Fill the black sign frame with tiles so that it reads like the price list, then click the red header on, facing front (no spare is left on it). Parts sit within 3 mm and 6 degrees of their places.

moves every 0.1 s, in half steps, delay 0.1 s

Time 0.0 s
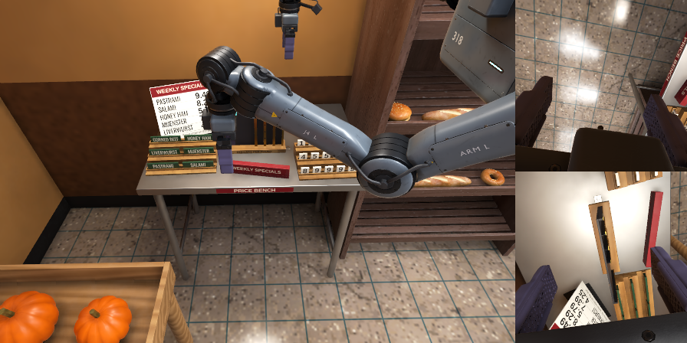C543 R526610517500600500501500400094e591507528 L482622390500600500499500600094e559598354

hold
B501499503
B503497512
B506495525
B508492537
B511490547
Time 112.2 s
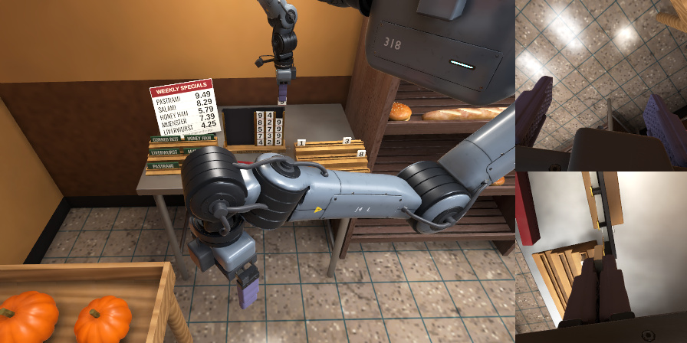C543 R521656516500600499500501600007e482525496 L487622312500600500435500576094e569598334

hold
hold
hold
hold
R500514500
R500526500
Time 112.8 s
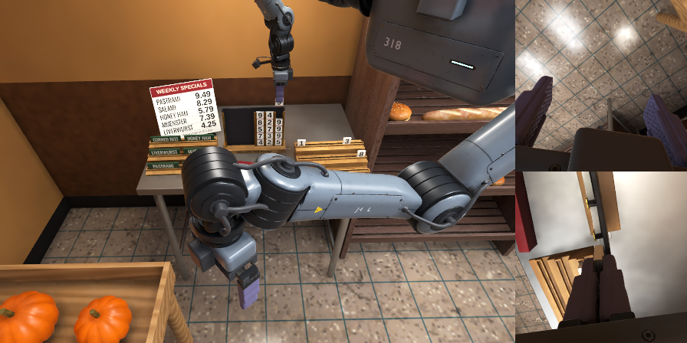C543 R520657517500600501500499600007e482525496 L487622312500600500435500576094e569598334

R500524500
R501518502
R501520502
R501522502500500500515
R500514500
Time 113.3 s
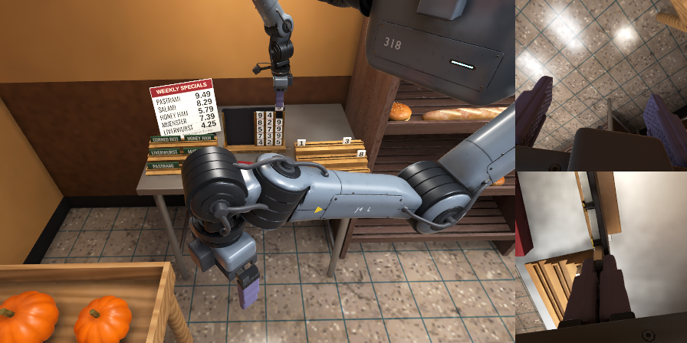C543 R520663518500600500500500600007e485529500 L487622312500600500435500576094e569598334

hold
hold
hold
hold
R500496500
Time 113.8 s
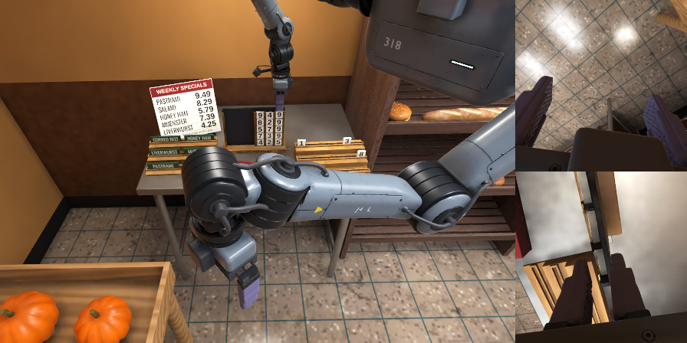C543 R520665518500600500500500600022e485530501 L487622312500600500435500576094e569598334

R500480500
R500460500
R500446500
R500444500
R500464500
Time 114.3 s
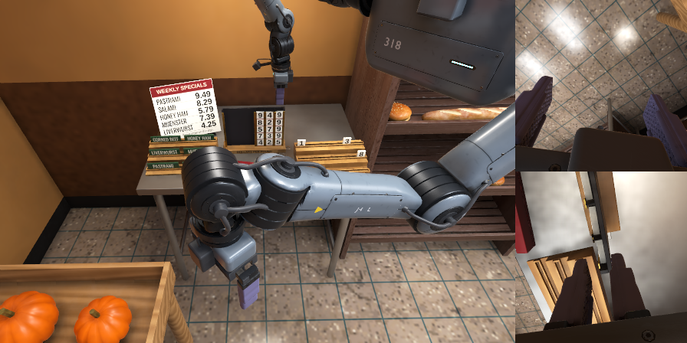C543 R520657518500600501500499600022e483526497 L487622312500600500435500576094e569598334

hold
hold
hold
hold
B497497507
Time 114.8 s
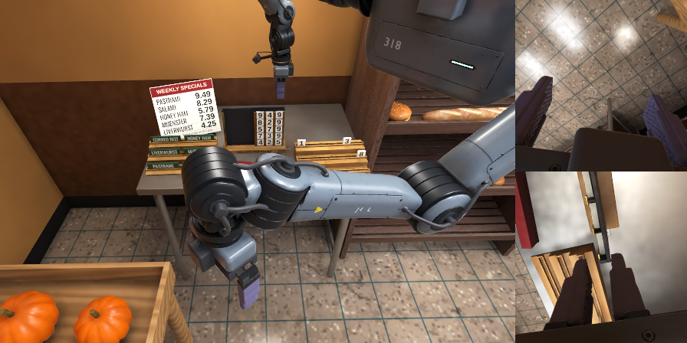C543 R520653518500600501500499600022e481523494 L487622312500600500435500576094e569598334

B493491521
B488484535
B485477547
B482472557
B479469565
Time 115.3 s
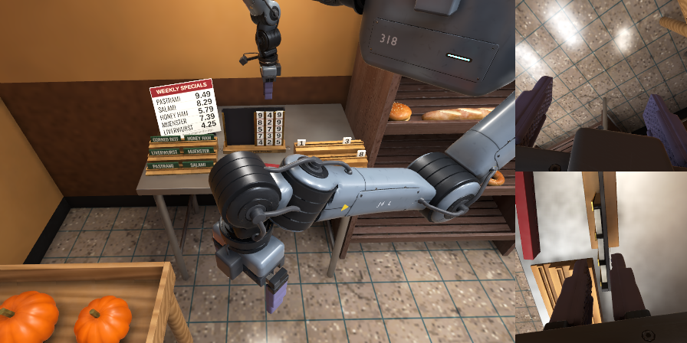C543 R506653517500600501487499599022e472523491 L498622309500600500426500568094e575598340

B478467569
R500500500 B478467570
B479468569
B480470564
B482474556
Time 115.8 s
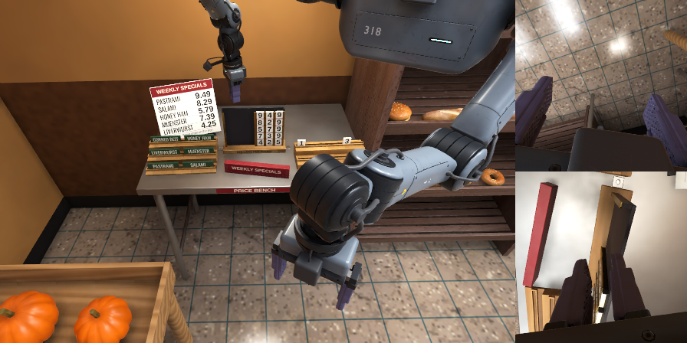C543 R475653511500600500462499592022e450523476 L522622308500600500411500546094e588598358

B485479545
B490485532
B494491518
hold
hold
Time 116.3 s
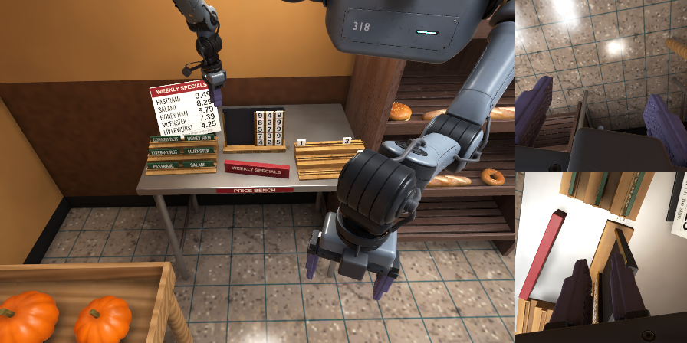C543 R460653505500600500450500587022e438523466 L534622310500600500406500534094e594598370

hold
hold
hold
R472516498500504500500
R442534494500508500500
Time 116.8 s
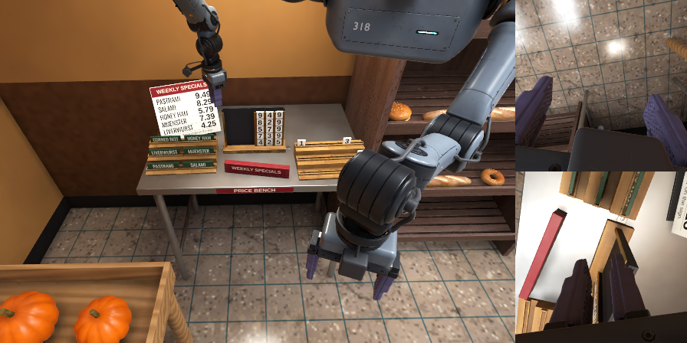C543 R460653505500600501451499587022e438523466 L534622310500600500406500534094e594598370

R421546491500514500500
R411554491500522500500
R406556490500524500500
R406556490500524500500
R408556490500524500500
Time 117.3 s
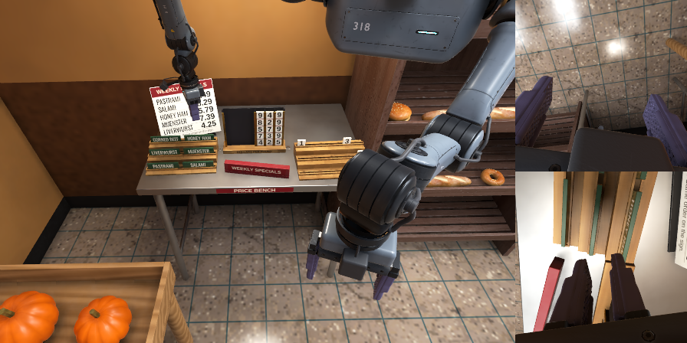C543 R436667503500600500466500594022e438528471 L534622310500600500406500534094e594598370

R408556490501522502500
R408558490501522502500
R408560490501522502500
R408562490501522502500
R414562491501520502500
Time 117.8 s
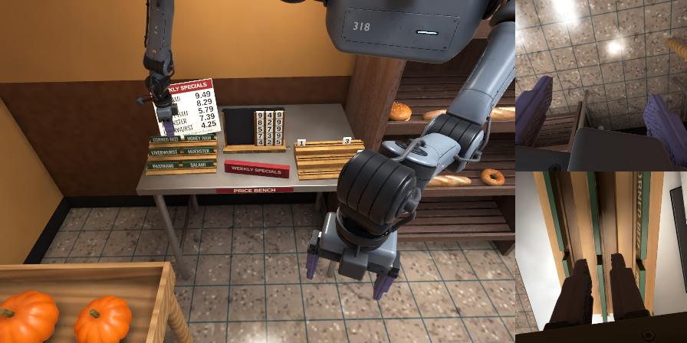C543 R410684500500600500488500599022e441543483 L533622310500600500406500534094e594598370

R435560494501512502500
R456554496500504500500
R478532496
R493510497
hold
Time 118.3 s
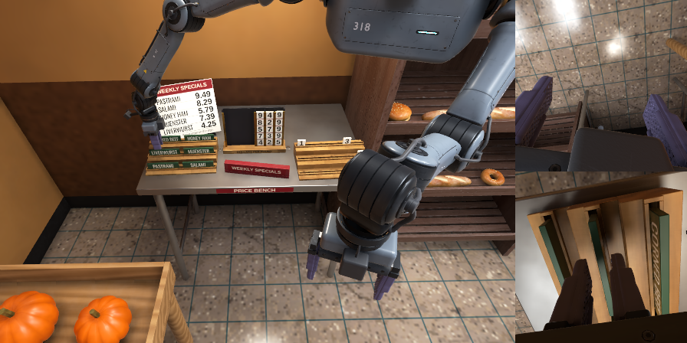C543 R397697499501600500497500600022e448568487 L534622310500600500406500534094e594598370

hold
R504506499
R508510497
R506516498501500502500
R500522500
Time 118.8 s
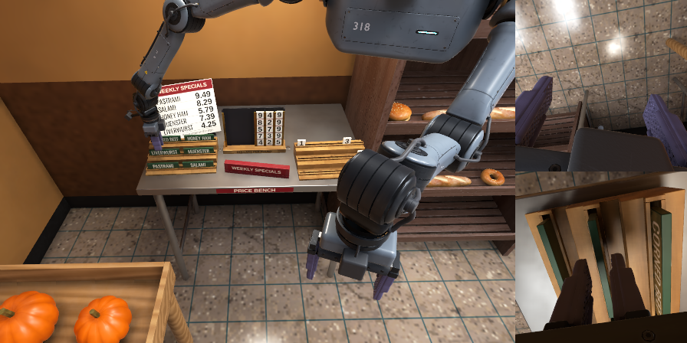C543 R398698499500600500496500600022e448569487 L533622310500600500406500534094e594598370

R500524500
R502522499
R500512500
hold
hold
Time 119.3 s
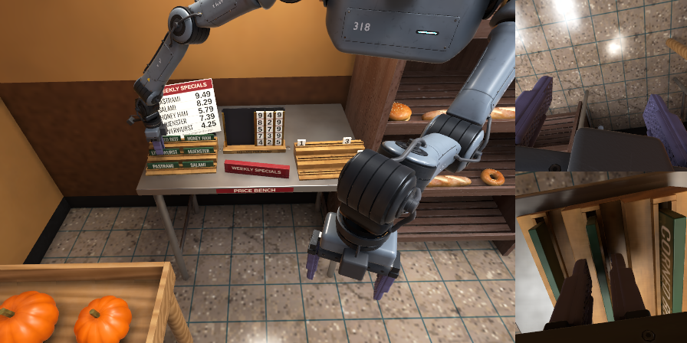C543 R398703499500600500496500600022e451576484 L534622310500600500406500534094e594598370

R500500500500500500478
hold
hold
hold
hold
hold
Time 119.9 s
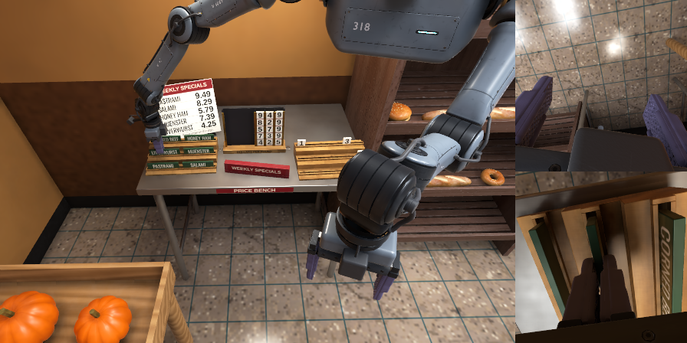C543 R398703499500600501496499600007e451576484 L533622310500600500406500534094e594598370

R500496500
R498470501
R499440503
R506414505
R522406504
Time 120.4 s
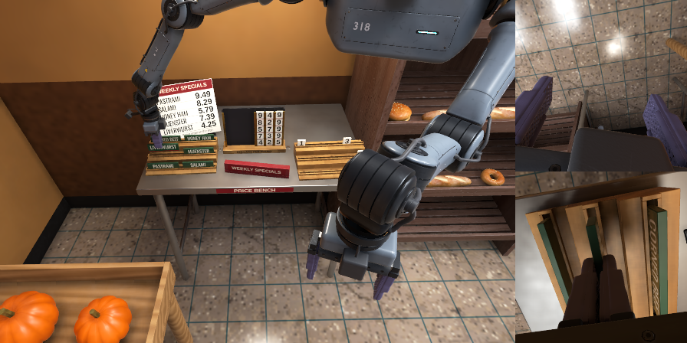C543 R398694499499600501496499600007e448566487 L533622310500600500406500534094e594598370

R546414507
R567426512499502498500e474400448 Le498500501
R580434518
R582438521499502498500
R587446525499502498500
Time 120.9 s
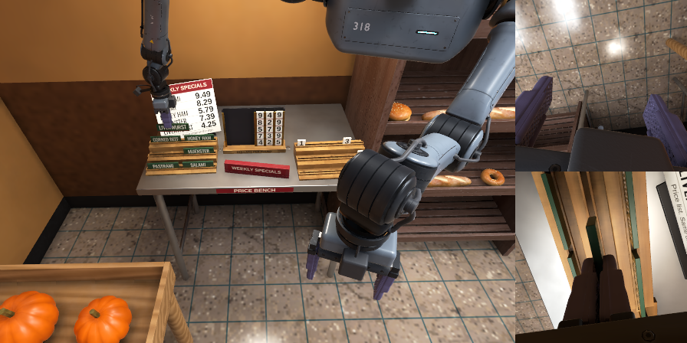C543 R414672502499600501497499600007e439536477 L534622310500600500406500534094e594598370

R589452524
R592458524
R592462524
R594464523499502498500
R596468524
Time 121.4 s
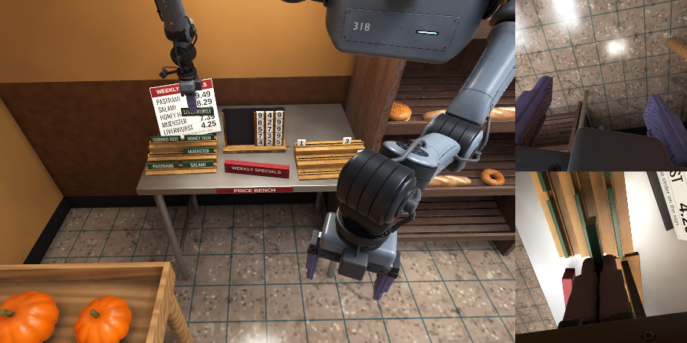C543 R440659508499600500498500600007e438525470 L533622310500600500406500534094e594598370

R596474524500502500500
R599478524
R599486524
R596496524
R573514518
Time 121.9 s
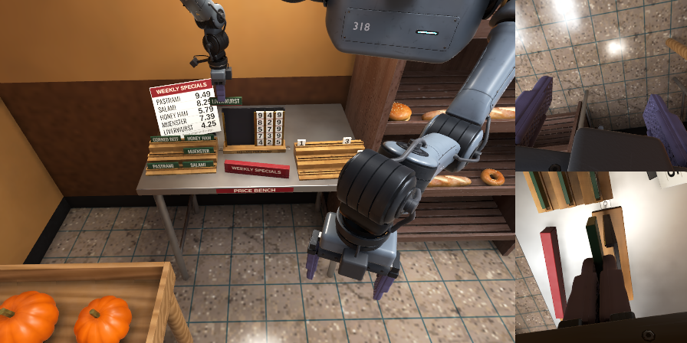C543 R467653515499600500499500600007e439527473 L533622310500600500406500534094e594598370

R550528512
R523520506
R506506501
hold
R500500500
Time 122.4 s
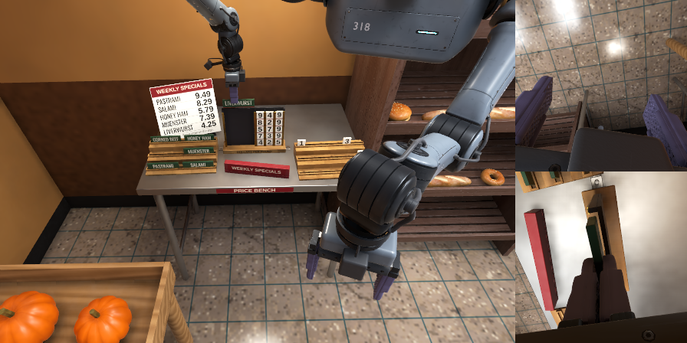C543 R476657517499600500499500600007e440534480 L533622310500600500406500534094e594598370

R500502500
R500512500
R500522500
R501522502
R498518501
